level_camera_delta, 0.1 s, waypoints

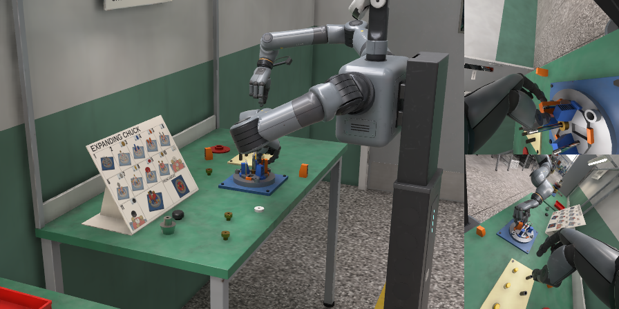R 119 561 2443, 0 100 0, -46 0 -89, 15, tips 17 24 123, 25 69 125, 6 44 75, -13 41 66. L 119 721 2186, -24 85 47, -92 -4 -39, 10, tips 17 -28 123, 25 -64 125, 6 -45 64, -14 -43 56. Base. Camera 813, 0 31 95, 100 0 0

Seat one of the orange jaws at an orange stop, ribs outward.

R500500500500502500501t500499500i500500500m500500500r500500499 L500500500500499499490t502491498i499509497m500500500r500501501
